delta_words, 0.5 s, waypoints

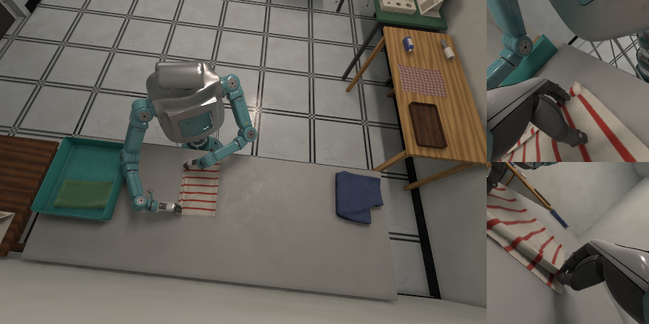R -299 1364 254, 42 90 -8, 90 -42 -7, 0, tips 17 42 123, 22 55 125, 5 53 124. L -228 1379 529, -3 100 1, 100 3 -9, 74, tips 15 -2 124, 21 -90 125, 4 -90 125. Base. Camera 2195, 6 92 38, 100 -6 0

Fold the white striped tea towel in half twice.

Rt500514495i498490495m500496498 L left 6 down 1 away 1 tipleft 1 open 12t500508500i500494500m500494500
